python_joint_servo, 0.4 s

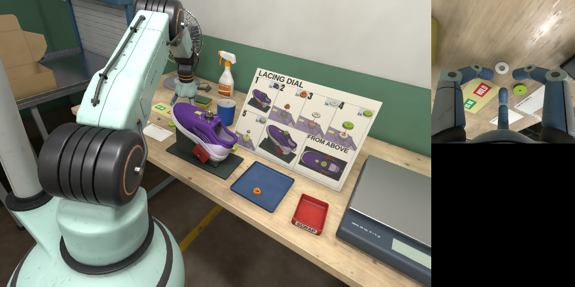R joints -30 56 63 -4 55 -158, 553 327 37, 1 0 -100, -99 -17 -1, 36, tips 0 -26 132, 22 13 132, -23 14 132. Torso joints 306. Base. Camera -149 -314 572, 67 45 -59, 60 -80 6
arm.servo_j([-0.525, 0.983, 1.103, -0.064, 0.966, -2.750])
arm.gripper.move(0.036)
arm.move_thumb(0.000, -0.026, 0.132)
arm.move_index(0.022, 0.013, 0.132)
arm.move_middle(-0.023, 0.014, 0.132)
torso.move(0.306)
base.move(0.000, 0.000, 0.000)

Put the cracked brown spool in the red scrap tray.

arm.servo_j([-0.520, 0.820, 1.155, -0.055, 1.084, -2.757])
arm.move_thumb(0.000, -0.027, 0.132)
arm.move_index(0.023, 0.013, 0.133)
arm.move_middle(-0.022, 0.013, 0.132)
